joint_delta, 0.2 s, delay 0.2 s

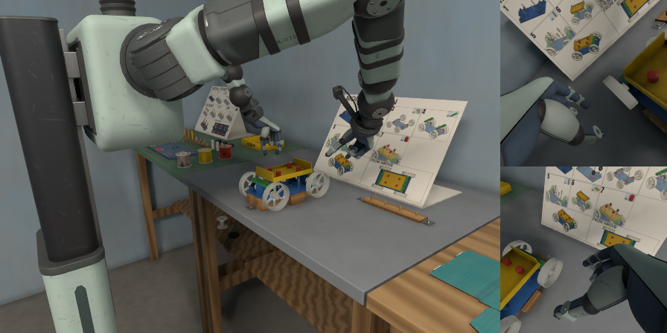R joints 121 48 33 105 10 -13 -17, 507 -157 154, -26 64 -72, 96 10 -26, 48, tips 12 -2 105, 12 80 105, 5 37 62, -9 34 55. L joints 112 35 51 114 39 20 -17, 499 120 111, -11 -20 -97, -99 5 11, 20, tips 13 -15 105, 13 -60 105, 5 -37 61, -9 -34 54. Torso joints 757. Base. Camera -120 -728 374, 51 81 -28, 84 -54 -4

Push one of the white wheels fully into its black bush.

R499500500500499500499499t500500500i500500500m500500500r500500500 L401560525432370415448498t500497500i500499500m500500502r500500502 B500500500
